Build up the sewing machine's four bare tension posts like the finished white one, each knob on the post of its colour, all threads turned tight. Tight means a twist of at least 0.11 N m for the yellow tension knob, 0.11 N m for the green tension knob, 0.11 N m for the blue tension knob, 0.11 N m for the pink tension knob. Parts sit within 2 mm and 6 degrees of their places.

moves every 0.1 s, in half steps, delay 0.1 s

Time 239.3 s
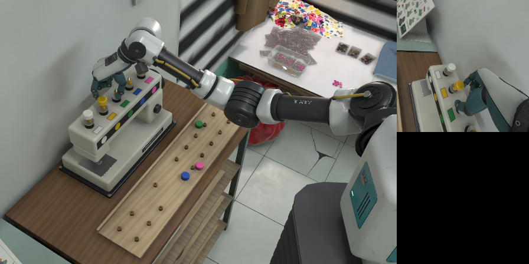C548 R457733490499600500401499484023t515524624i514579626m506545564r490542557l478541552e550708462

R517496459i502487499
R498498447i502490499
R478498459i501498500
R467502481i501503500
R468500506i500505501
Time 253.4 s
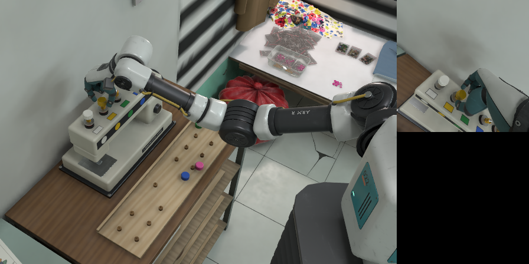C548 R451734485500600499408500540018t514524624i515570626m507543572r490540561l478539556e544711448

R542458484r500500502
R572468483500508500500t501501500r500500502l501499502
R599488491498522499500r500500502
R616506506498534499500r500500502
R619522522498538499500
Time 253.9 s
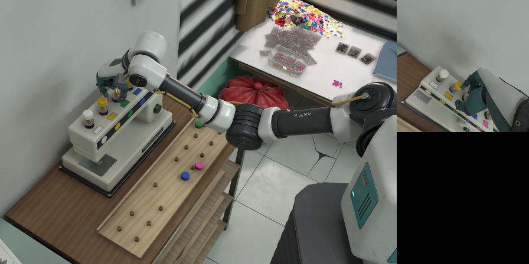C548 R463727483500600501411499545017t515524624i515570626m506543574r490540565l479539559e551718451

R614532537501540498500
R606540548501540498500
R601544557501540498500
R596546562498540499500
R591548563498540499500
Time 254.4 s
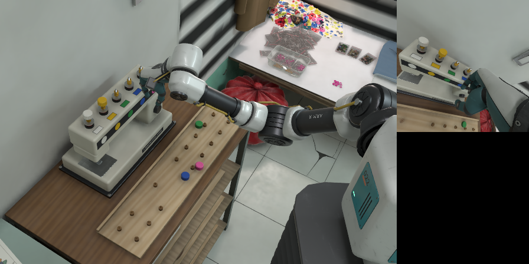C548 R489735492500600501430499571017t515524624i515570626m506543574r490540566l479539559e575728465

R587554563500540500500
R582560563500540500500
R578566563500540500500
R571574562500540500500
R564582558500540500500
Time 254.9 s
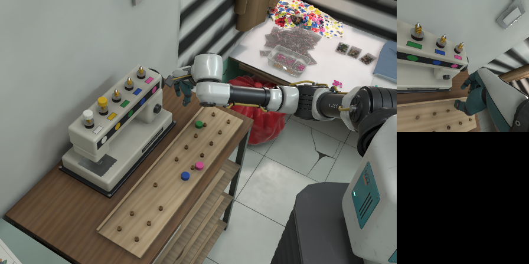C548 R509749508500600500457500590017t515524624i515570626m506543574r490540566l479539559e599721482

R556590552500540500500
R548598546501542498500
R539600534501536498500
R525592522502528501500
R514576512502518501500
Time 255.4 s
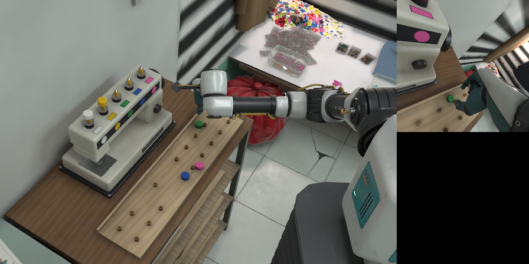C548 R522772521500600500488500599017t515525624i515570626m506543574r490540566l479539559e605724479

R506558505
R504540502
R503526499
R501512498
hold
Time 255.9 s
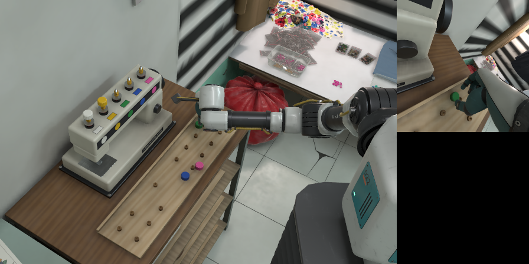C548 R524786523500600500496500600017t515525624i515570626m506543574r490540566l479539559e603731472

hold
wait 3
R498498499
hold
hold
hold
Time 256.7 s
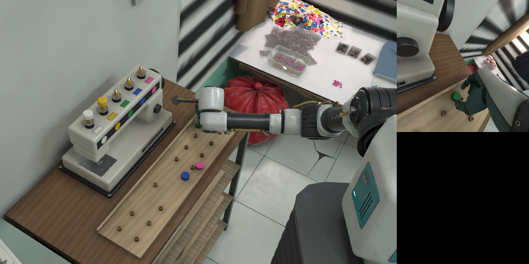C548 R524787523500600500496500600017t515525624i515570626m506543574r490540566l479539559e602731472

R499504497
R499514497
R499520497
R499520497
R499514497
R501506498t500504500i500494499
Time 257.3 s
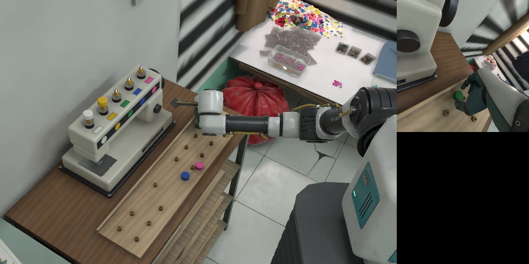C548 R524791523500600500496500600017t515525624i515570626m506543574r490540566l479539559e601733469

R501500498
R501500498t500504500i500494500
Rt500499500i500501500
R501500498t500505499i501495499
Rt501512497i502488496m500500497r500500497l500500498
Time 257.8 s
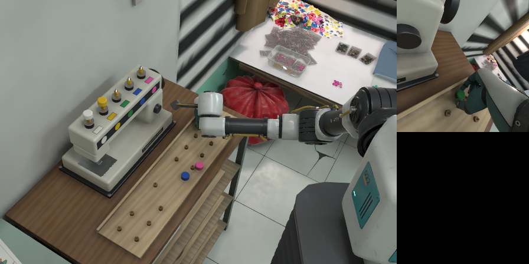C548 R524792523500600500496500600013t515527624i515566626m506543574r490540566l479539559e601733469

Rt501517495i502484495l501500497
Rr500500497
Ri502485495m500500497r500500497l501501497
Rm500500497r500500497
R499494497m500500497l500500498
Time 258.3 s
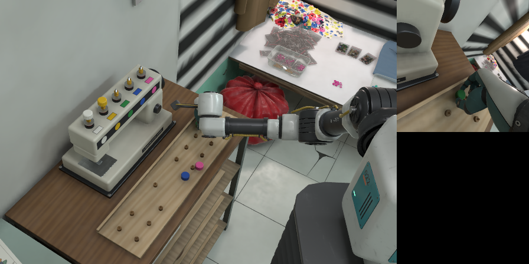C548 R524792523500600500496500600010t515529624i515564625m506543570r490540562l479540556e601733469

R499486497m500500497r500501497l500500498
R499474497
R499460497t502515496m500500497r500501497l500501498
R498446495
R495434493
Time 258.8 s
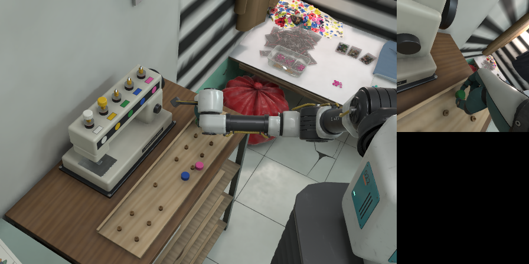C548 R523788522500600500496500600010t515529624i515564625m506543565r490541558l479540553e602732470

R490426488m500501498r499501499l500501499
R486422484
R482420479
R478422477m500501499r500501499l500501499
R474424475498496499500
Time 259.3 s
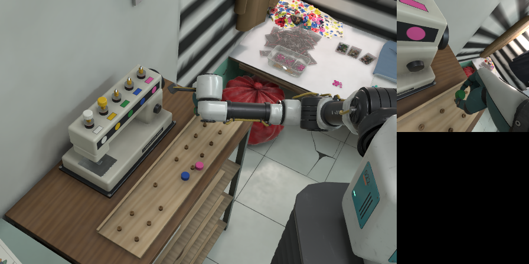C548 R520769519500600501496499600010t515529624i515564625m506544563r490542556l478542551e601727477

R472426472498486499500
R468428470500472500500
R465430468500458500500
R463434467500448500500
R459438465500444500500
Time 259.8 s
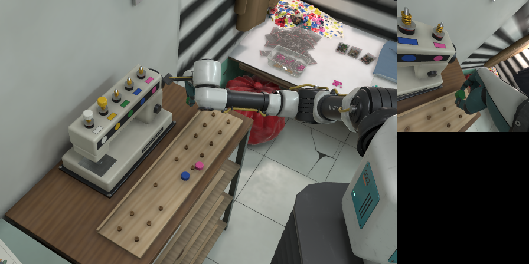C548 R513754513500600500476500597011t515529624i515564625m506545562r490542556l478542551e598724480

R456440463500444500500
R451442463500444500500
R449444464500444500500
R447448463500444500500
R444450464499444502500
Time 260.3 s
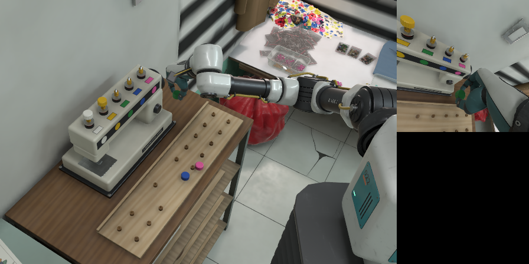C548 R502741505501600500435500576011t515529624i515564625m506545562r490542556l478542551e596717484

R441454467499444502500
R437458469500442500500
R433462469500444500500
R431466473500444500500
R428470478500444500500
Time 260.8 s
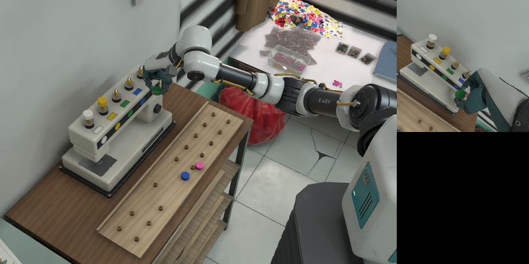C548 R486731497501600500406501534011t515529624i515564625m506545562r490542556l478542551e580717479

R426478486500442500500
R423484492499442502500
R423490500499448502500
R428496508501456503500
R440500511502468501500
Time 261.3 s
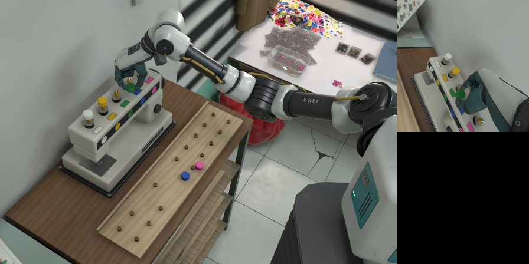C548 R467728496501600499400501491011t515529624i515564625m506545562r490542556l478542551e558710470

R454504514
R468504513
R482504509
R494502503
R500500500
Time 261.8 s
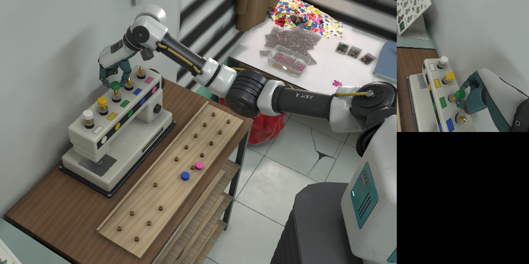C548 R459730499501600500401501484011t515529624i515564625m506545562r490542556l478542551e549702465

R503500499
hold
hold
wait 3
R505496496
hold
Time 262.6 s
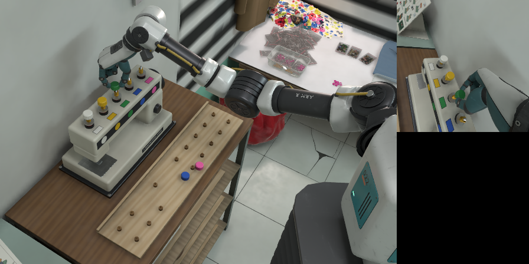C548 R459730499501600500401501484011t515529624i515564625m506545562r490542556l478542551e548702465

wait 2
R504496497
R506498497
R506500497
R505502496
hold
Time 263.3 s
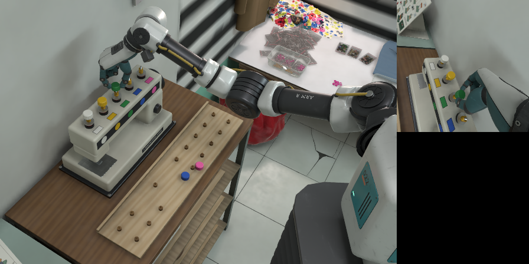C548 R460731499501600500401501484011t515529624i515564625m506545562r490542556l478542551e549703466

R502498496
R504498497
R504500497
R504502497
R503502499
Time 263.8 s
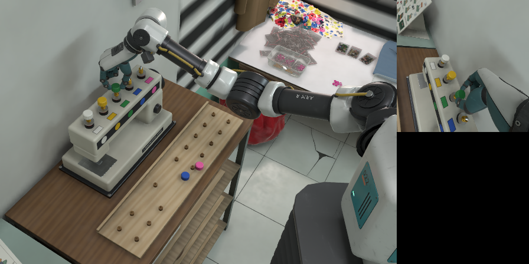C548 R460732498501600500401501484011t515529624i515564625m506545562r490542556l478542551e549703465

hold
R504498497
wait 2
R507496499t501512497i502488497
R510496498t500504499i500496499
R516496499t500499500i500501500
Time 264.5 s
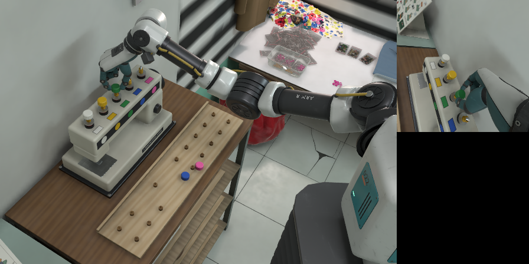C548 R460732498500600500401500484010t516529624i515565625m506545562r490542556l478542551e550703465

R521496504t500496500i500502499
R521496516t500495500
R523496525
R530498525
R538498513i501491499
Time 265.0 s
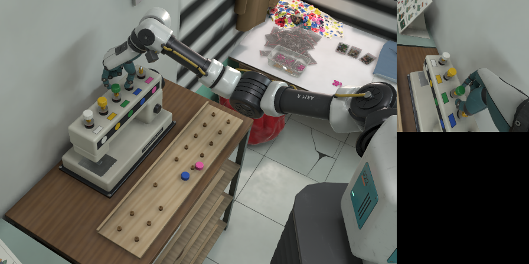C548 R462732501500600500401500484020t515526624i514576625m506545562r490542556l478542551e552705468

R539498491i502488499
R533496472i502487499
R516496456i502490499
R496498455
R478498468i501500500
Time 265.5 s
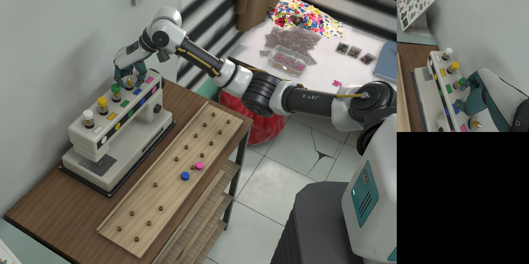C548 R470732500500600500401500485014t515525624i516564624m506545562r490542556l478542551e560709472

R468498488t501499501i500504501m500500501r500500501l500500501
R469498507t500499500i499506501
R477498522i498509502
R491496538i497512502
R507498547i497510501
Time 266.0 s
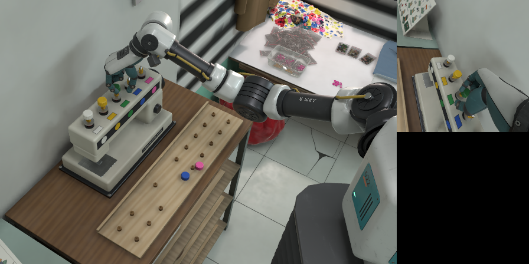C548 R463732496501600499401500483015t515524624i517563624m506545563r490542557l478542552e553707467

R524498535502502501500i498502500
R537496515i499497499
R541494490i500493499
R534494473i501490499
R518496457i502488499
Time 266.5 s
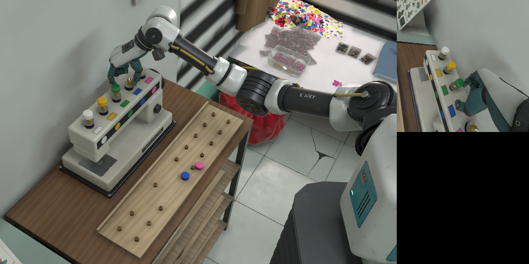C548 R467733504500600500401500485023t515524624i513579625m506545563r490542557l478542552e558707472

R497496449i501492499
R478498464
R466500482i500502501
R467500507i500503501
R475500523i499507502
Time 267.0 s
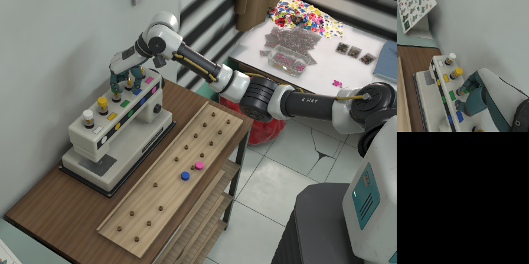C548 R466732495500600500401500484014t515524624i516561623m506545563r490542557l478542552e557710469

R491498538i498511502
R506498548i497515503
R526500545i497507501
R538500522
R542494493i499494500
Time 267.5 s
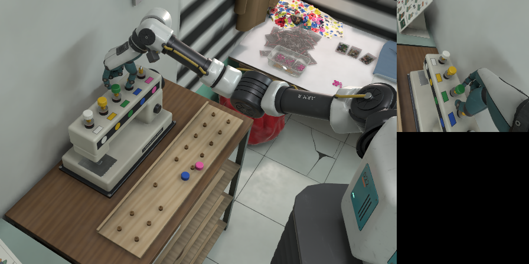C548 R463733502500600500401500484022t515524624i514577626m506545563r490542557l478542552e553705469

R534494473i501491499
R518494457i501488499
R497496449i501491499
R479498462i500498500
R468500483i500502500
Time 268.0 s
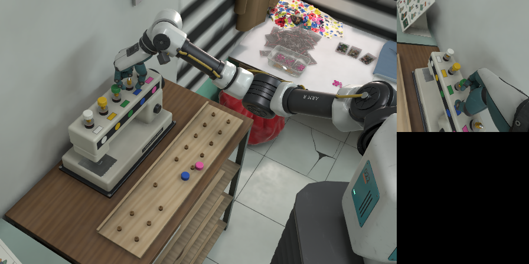C548 R469732498500600500401500485015t515524624i515564624m506545563r490542557l478542552e560710472

R468500506i500504500
R475500523i499507501
R490498536i498510502
R507498547i497512502
R528500542i498504500
